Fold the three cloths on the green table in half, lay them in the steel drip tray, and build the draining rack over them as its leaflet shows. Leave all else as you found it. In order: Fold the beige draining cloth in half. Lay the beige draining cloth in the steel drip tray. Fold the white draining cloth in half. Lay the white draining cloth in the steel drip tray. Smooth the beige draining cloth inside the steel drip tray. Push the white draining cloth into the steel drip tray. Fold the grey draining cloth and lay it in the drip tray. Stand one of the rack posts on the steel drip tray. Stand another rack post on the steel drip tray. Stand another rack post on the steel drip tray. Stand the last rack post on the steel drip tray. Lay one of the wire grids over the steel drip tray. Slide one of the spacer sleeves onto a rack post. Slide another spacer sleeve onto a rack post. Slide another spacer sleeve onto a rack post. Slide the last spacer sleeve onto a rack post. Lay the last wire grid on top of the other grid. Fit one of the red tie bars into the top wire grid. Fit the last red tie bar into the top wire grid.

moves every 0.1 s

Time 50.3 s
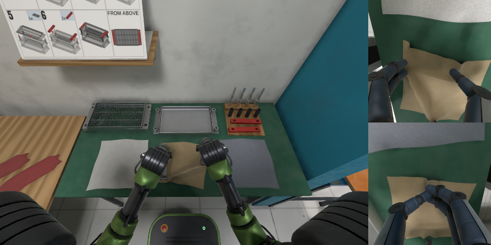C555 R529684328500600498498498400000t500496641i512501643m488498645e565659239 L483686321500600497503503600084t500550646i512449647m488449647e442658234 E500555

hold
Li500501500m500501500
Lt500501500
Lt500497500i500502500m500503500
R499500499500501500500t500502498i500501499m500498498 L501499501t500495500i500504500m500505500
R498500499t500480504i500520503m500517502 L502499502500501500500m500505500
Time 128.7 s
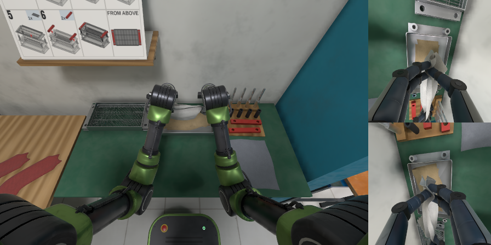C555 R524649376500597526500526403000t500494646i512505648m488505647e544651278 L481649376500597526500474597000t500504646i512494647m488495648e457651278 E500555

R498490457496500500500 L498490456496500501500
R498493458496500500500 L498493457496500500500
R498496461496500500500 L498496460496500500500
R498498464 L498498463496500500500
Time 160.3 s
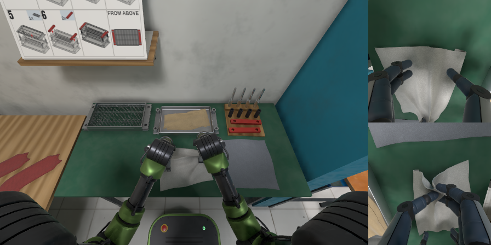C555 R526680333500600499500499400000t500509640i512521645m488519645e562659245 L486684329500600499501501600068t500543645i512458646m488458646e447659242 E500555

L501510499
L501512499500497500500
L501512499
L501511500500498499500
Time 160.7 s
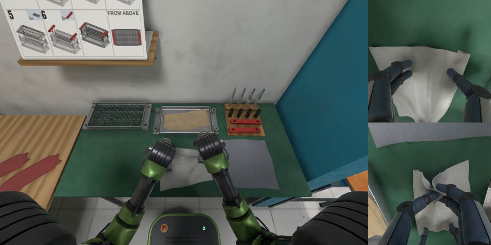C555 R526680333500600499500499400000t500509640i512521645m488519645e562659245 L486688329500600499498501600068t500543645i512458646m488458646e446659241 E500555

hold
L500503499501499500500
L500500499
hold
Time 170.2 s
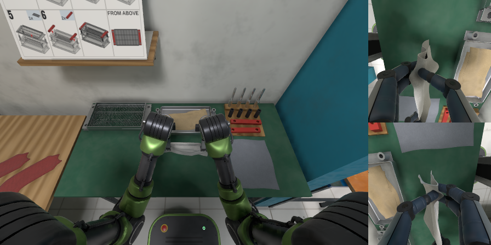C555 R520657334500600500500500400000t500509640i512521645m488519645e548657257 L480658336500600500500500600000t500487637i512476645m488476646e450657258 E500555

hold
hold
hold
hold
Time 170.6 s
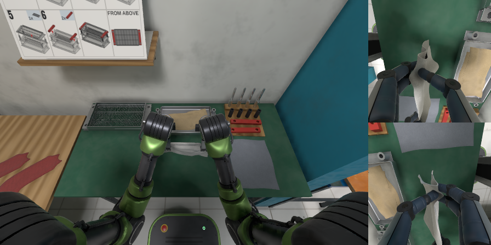C555 R520657334500600500500500400000t500509640i512521645m488519645e548657257 L480658336500600500500500600000t500487637i512476645m488476646e450657258 E500555

hold
hold
hold
hold
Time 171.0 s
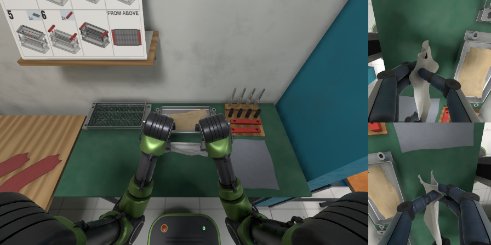C555 R520657334500600500500500400000t500509640i512521645m488519645e548657257 L480658336500600500500500600000t500487637i512476645m488476646e450657258 E500555

hold
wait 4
R501498505501500500500 L500498504501501500500
R501497511502500500500 L501497510502501500500
R501496518503500500500 L501496517503500500500
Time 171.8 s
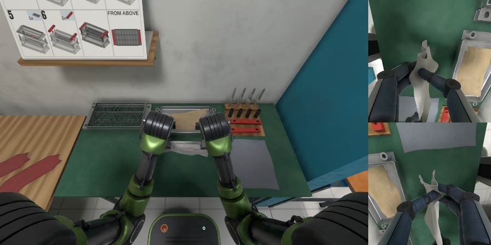C555 R527658339500600501500501400000t500509640i512521645m488519645e555658261 L487659340500600501501499600000t500487637i512476645m488476646e457658263 E500555

R502496522503500500500 L502495522504500500500
R502496527504500500500 L502494527505500500500
R503495531505501500500 L501494530505500500500
R502495534506501500500 L501494534506500500500
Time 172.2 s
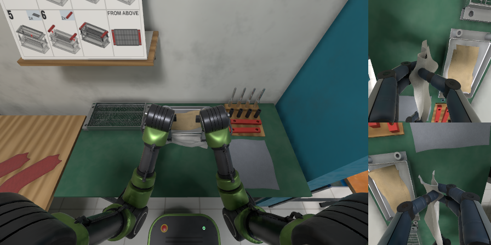C555 R521656346500600506500506400000t500509640i512521645m488519645e546656263 L480656347500600506500494600000t500487637i512476645m488476646e453656264 E500555

R502495537507500500500 L501494537506500500500
R502497540507500499500 L502495540507500500500
R502497543507500499500 L501497542507500500500
R502499545507500500500 L501499544507500500500
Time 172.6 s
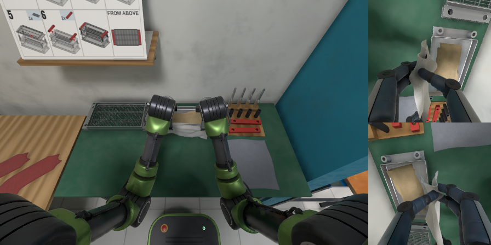C555 R522655360500599513499513401000t500509640i512521645m488519645e545654270 L481655361500599513500487599000t500487637i512476645m488476646e455653271 E500555

R501499545507500500500 L501499545507500499500
R501500546506500500500 L500500546507500499500
R501501546506500500500 L500500546506500500500
R500501545506500500500 L500501546506500500500
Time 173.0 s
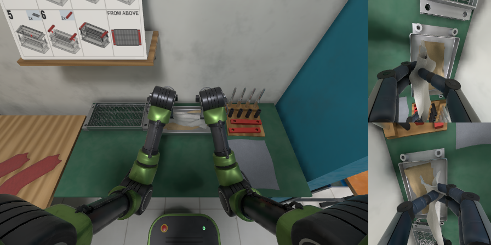C555 R522655376500598519500519402000t500509640i512521645m488519645e543651278 L481655377500598520500480598000t500487637i512476645m488476646e456650279 E500555

R500501544506500500500 L500501545506500500500
R500501543506500500500 L500501543506500500500
R500502541505500500500 L500501541505500500500
R500502538504500500500 L500502538504500500500
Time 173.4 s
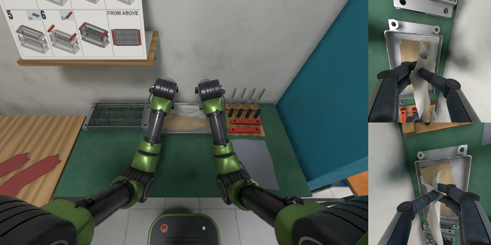C555 R522656391501597525500525403000t500509640i512521645m488519645e542648286 L481656392500597525500475597000t500487637i512476645m488476646e458646287 E500555

R500502536 L499503536
R500503532502500500500 L500503532
R500503528502500500500 L500503528502500500500
R500503523 L500502523
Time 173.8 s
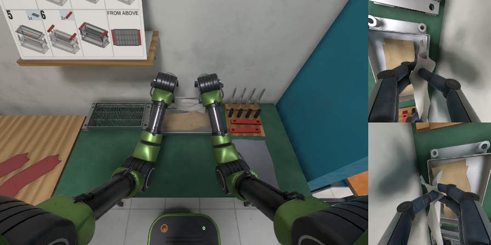C555 R522657402501596526500526404000t500509640i512521645m488519645e541643293 L481657404500596527500473596000t500487637i512476645m488476646e459642294 E500555

R500501518 L500501518
R500500510 L499500510
R500499504 Li500511497
hold
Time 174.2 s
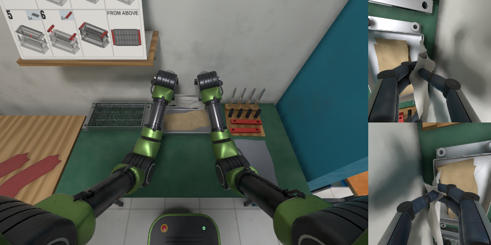C555 R522657406500596527500527404000t500509640i512521645m488519645e541641296 L481657407500596527500473596000t500487637i512476645m488476646e459640297 E500555

L500499499
Lm500512496
hold
hold
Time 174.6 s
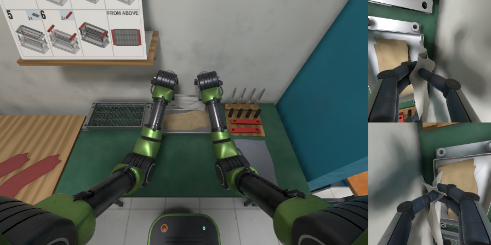C555 R522657406500596527500527404000t500509640i512521645m488519645e541641296 L481657407500596528500472596000t500487637i512476645m488476646e459640297 E500555

R500503499 L500503499
R500506499 L500506499
R500510499 L500510499
R500511499 L500511499
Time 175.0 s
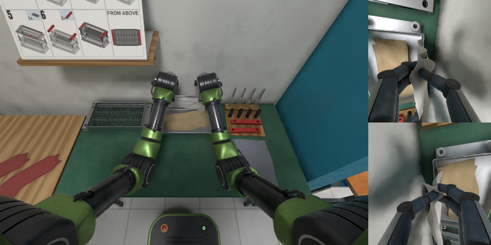C555 R522659406500596527500527404000t500509640i512521645m488519645e541642296 L481659408500596528500472596000t500487637i512476645m488476646e459640297 E500555

R500512498 L500512498
R500512497501499501500 L500512497
R500512496 L500512496
R500512495 L500513495
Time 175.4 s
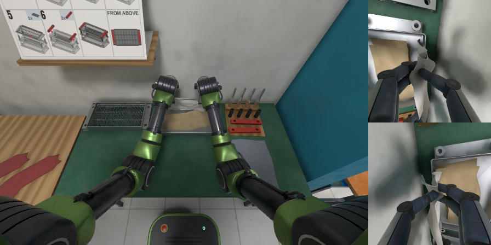C555 R522664406500596528500528404000t500509640i512521645m488519645e542643294 L481664407500596528500472596000t500487637i512476645m488476646e458641295 E500555

R500513492 L500513492
R500513489 L500513489
R500513486 L500512486
R500513484 L500513484
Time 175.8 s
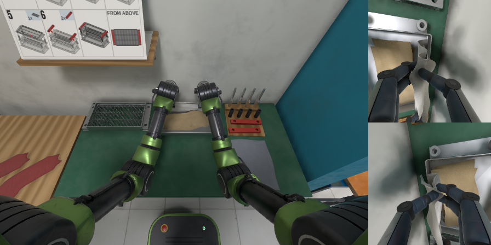C555 R522669402499596528500528404000t500509640i512521645m488519645e542645290 L481669403500596528500472596000t500487637i512476645m488476646e458644292 E500555

R500513484 L500513484
R500512485 L500512485
R500512485 L500512485
R500512484 L499512485
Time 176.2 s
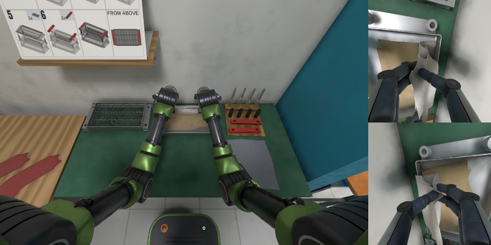C555 R522674397499596528500528404000t500509640i512521645m488519645e543648285 L481674399500596528500472596000t500487637i512476645m488476646e457647287 E500555

R500512484 L499512484
R500511484 L500511484
R500511485 L500511484
R500510485 L500510485
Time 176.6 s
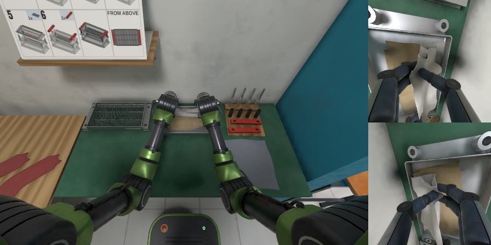C555 R522678392499596528500528404000t500509640i512521645m488519645e544651280 L481678394500596528500472596000t500487637i512476645m488476646e456649282 E500555

R500511486 L500511485
R500510486 L500510486
R500509487 L500510487
R500508487 L499508488
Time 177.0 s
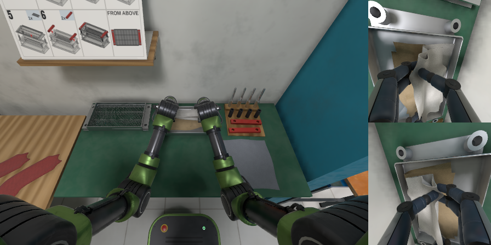C555 R522681388499596528500528404000t500509640i512521645m488519645e545653275 L481681389500596528500472596000t500487637i512476645m488476646e455651277 E500555

R500508488 L499508488
R500508489 L500507489
R500507490 L500506490
R500506491 L500505491
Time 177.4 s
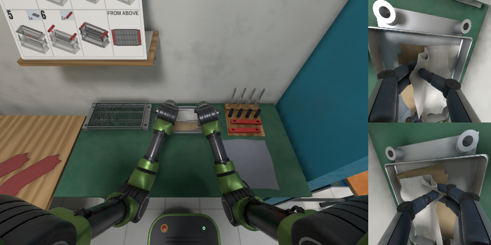C555 R522684385499596528500528404000t500509640i512521645m488519645e546654271 L481684386500596528500472596000t500487637i512476645m488476646e454653274 E500555

R500503494 L500503494
hold
R500500498
hold
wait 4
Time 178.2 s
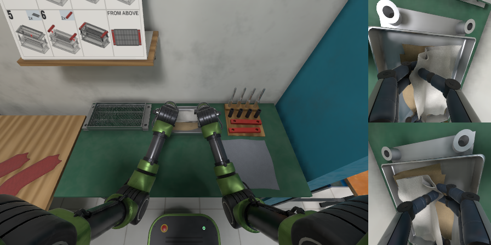C555 R522685384499596528500528404000t500509640i512521645m488519645e546654270 L481685385500596528500472596000t500487637i512476645m488476646e453653272 E500555

R500499496499500499500 L500499496499501499500
R500499494497501499500t500502497i500491497m500490496 L500499493498501499500t500503501i500509498m500509498
R500498492496501500500t500483504i500498500m500498500 L500499491497500500500t500521507i500504500m500504500
R500498491496500500500t500470506i500503501m500504501 L500498490496500500500t500533508i500500501m500500501
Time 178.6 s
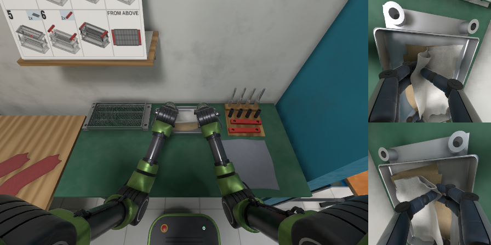C555 R522684382500597525500525403000t500506640i512519645m488518645e546654270 L481685383501597526501474597000t500491638i512478645m488478646e453653272 E500555

R500498491496500500500t500471506i500506502m500507502 L500498491495500500500t500531507i500497501m500497501
R499498491496500500500t500477503 L500498491495500500500t500524503
R499498492495500500500t500489501i500503501 L499498491495500500500t500512501
R499497493495500500500t500495500m500501500 L499498491495500500500
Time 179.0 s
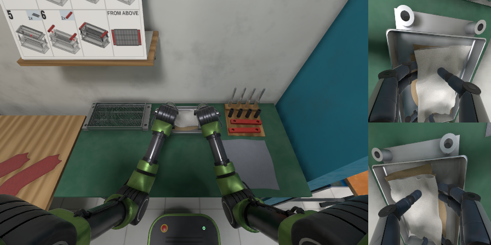C555 R521684379500598520500520402033t500475646i512525647m488525647e546654270 L481684380501598520501480598032t500525645i512476646m488476647e453653272 E500555

R500497493495500499500 L500497492495500500500
R500497493495500499500 L500497493495500500500
R500497493495500500500 L500497493495500500500
R500497493495500500500 L500497493495500500500
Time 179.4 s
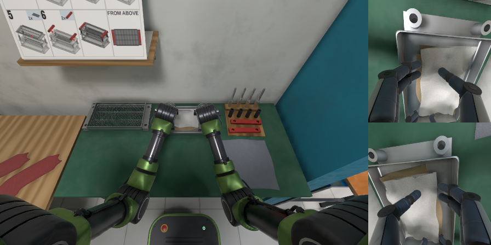C555 R522683377501599514500514401033t500474646i512524647m488524647e546654272 L481684378501599514501486599033t500526645i512476646m488476647e454653273 E500555

R500497494495500500500 L500497493495500500500
R500497494495500500500 L500496493495500500500
R500496494495500500500 L500496494495500500500
R501495495495500500500 L500495494496500500500
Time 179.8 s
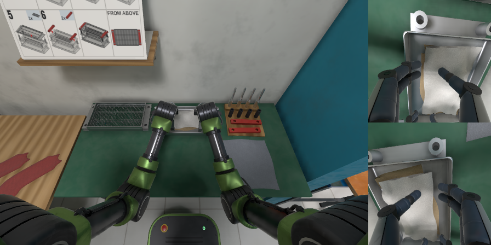C555 R522683375501600509500509400033t500474646i512524647m488524647e545653273 L481683376501600509501491600033t500526645i512476646m488476647e454652274 E500555

R501494495495500500500 L500494494496500500500
R500492495496500500500 L500492494496500500500
R500490496496500500500 L500490495496500500500
R500488496497500500500 L500489495496500500500
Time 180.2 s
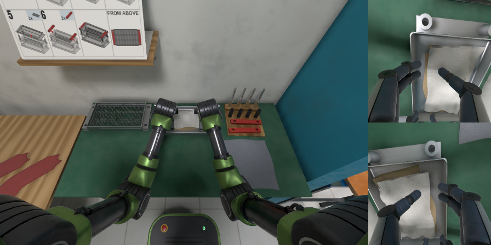C555 R522680374501600503500503400033t500474646i512524647m488524647e545653275 L481680374501600503501497600033t500526645i512476646m488476647e454652276 E500555

R500488497497500500500 L500488496497500500500
R500489496497500500500 L500488496497500500500
R500492497
R500495498
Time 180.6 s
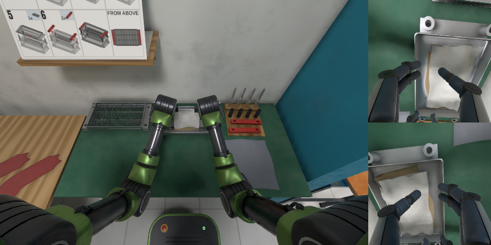C555 R522677373501600500500500400033t500474646i512524647m488524647e544652277 L481677373501600501501499600033t500526645i512476646m488476647e455651278 E500555

hold
hold
hold
R500499504499500500500 L499499503499500500500
R500499509498500500500 L498499507498500500500
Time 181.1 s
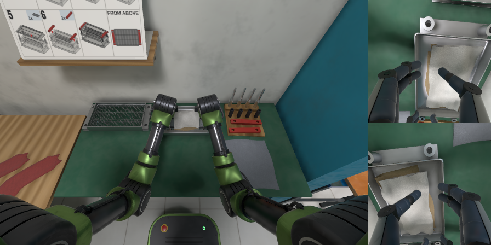C555 R522676373501600500500500400033t500474646i512524647m488524647e544652278 L481677373501600500501500600033t500526645i512476646m488476647e455651278 E500555

R500500515497500500500 L497499511497500500500
R500501518497500500500 L496500514497500500500
R499502520497500500500 L496502516496500500500
R499502520496500501500 L497502517496500500500
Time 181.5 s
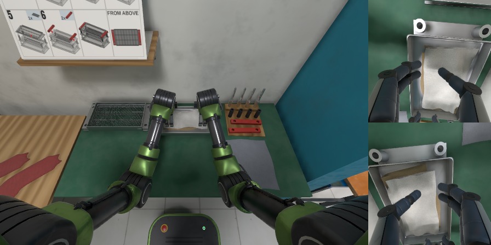C555 R522677379501600495500495400033t500474646i512524647m488524647e543649284 L480677378501600495501505600033t500526645i512476646m488476647e456648283 E500555

R500503519496500501500 L497503517496500501500
R500504519495500500500 L496504516496500501500
R500506517495500500500 L496505514495500500500
R499507515495500500500 L497506512495499500500
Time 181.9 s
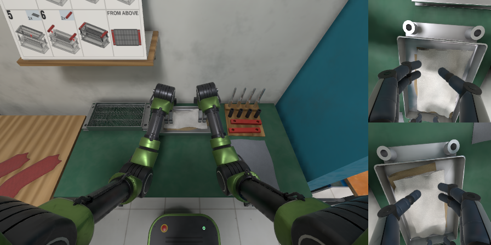C555 R521679386500599489500489401033t500474646i512524647m488524647e542644292 L478679384500599489501511599033t500526645i512476646m488476647e456645290 E500555

R500507512496500500500 L497507511496499500500
R500508509497500500500 L498508509497500500500
R500510507 L498510506498500500500
R500512505 L498512504
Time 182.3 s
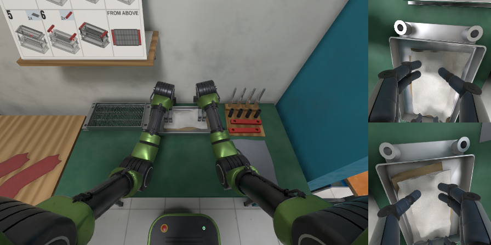C555 R521682389500599485500485401033t500474646i512524647m488524647e541641297 L478682386500599485500515599033t500526645i512476646m488476647e457642295 E500555

R500512503 L498512503
R500510501 L499511502
R500507500
L500503500
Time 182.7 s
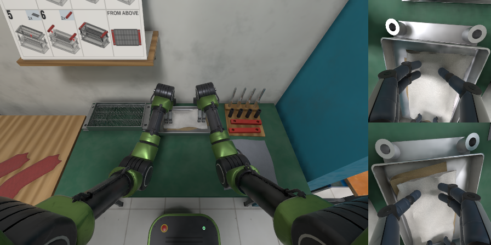C555 R521686390500599485500485401033t500474646i512524647m488524647e541641297 L477686387500599485500515599033t500526645i512476646m488476647e457642295 E500555

hold
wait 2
R500499501 L500500501
R500499502 L500500503
R500499504 L500499505
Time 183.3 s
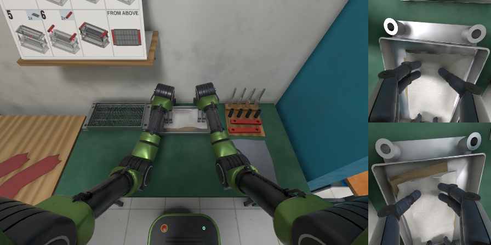C555 R521686390500599486500486401033t500474646i512524647m488524647e541641297 L477686388500599486500514599033t500526645i512476646m488476647e457641296 E500555

R500499504 L500499505
R500499504 L500499506
R500499504 L500499506
R500499504 L500499507501500500500
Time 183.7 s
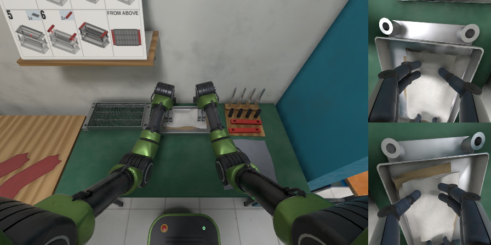C555 R521686392500599486500486401033t500474646i512524647m488524647e541640299 L477686390500599485500515599033t500526645i512476646m488476647e457640297 E500555

R500499504 L500499507
R500499504 L500500507
R500499505 L500500506
R500499504501500500500 L500499506
